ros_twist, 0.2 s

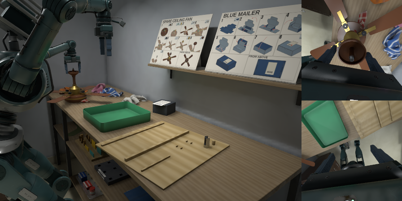R 405 -99 423, 0 0 -100, 0 -100 0, 110. L 338 667 242, 0 0 -100, 98 20 0, 89. Base. Camera 138 -1129 477, 43 87 -26, 90 -44 1

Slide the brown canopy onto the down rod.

right_twist: {linear: {x: 0.000, y: 0.000, z: 0.000}, angular: {x: 0.00, y: 0.00, z: 0.00}}
right_gripper: {position: 0.110}
left_twist: {linear: {x: 0.000, y: 0.000, z: 0.000}, angular: {x: 0.00, y: 0.00, z: 0.00}}
left_gripper: {position: 0.095}
cmd_vel: {linear: {x: 0.000, y: 0.000}, angular: {z: 0.00}}
